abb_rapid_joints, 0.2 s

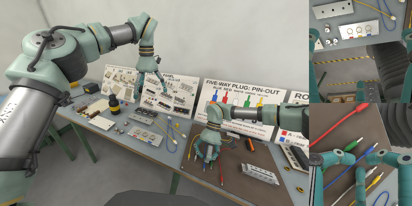R joints 101 37 -122 90 -80 96 89, 422 -206 12, -50 17 -85, -13 95 27, 20, tips 0 -18 132, 15 9 133, -16 9 133. L joints 122 9 -107 54 -101 124 -90, 577 81 295, 0 0 -100, 0 -100 0, 142, tips 0 82 147, 71 -41 147, -71 -41 147. Torso joints 269. Base. Camera 116 7 517, 84 8 -54, 9 -100 0
T_ROB_R: MoveAbsJ [100.8,36.9,-121.8,89.9,-80.0,95.9,88.6], vmax, fine, tool0;
T_ROB_R: g_MoveTo 20.0;
T_ROB_R: Set_thumb [0.0,-18.2,132.4];
T_ROB_R: Set_index [15.5,9.0,132.5];
T_ROB_R: Set_middle [-15.5,9.0,132.5];
T_ROB_L: MoveAbsJ [122.1,9.4,-107.4,54.4,-101.0,123.6,-90.2], vmax, fine, tool0;
T_ROB_L: g_MoveTo 142.1;
T_ROB_L: Set_thumb [0.0,82.0,146.6];
T_ROB_L: Set_index [71.1,-41.0,146.5];
T_ROB_L: Set_middle [-71.1,-41.1,146.5];
Set_torso [269.2];
Set_base [0.0,0.0,0.0];

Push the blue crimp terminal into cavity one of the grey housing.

T_ROB_R: MoveAbsJ [100.3,37.6,-121.6,92.1,-80.3,94.2,90.8], vmax, fine, tool0;
T_ROB_R: g_MoveTo 20.1;
T_ROB_R: Set_thumb [0.0,-18.0,132.7];
T_ROB_R: Set_index [15.7,9.2,132.7];
T_ROB_R: Set_middle [-15.7,9.2,132.7];
Set_base [0.3,0.0,0.0];
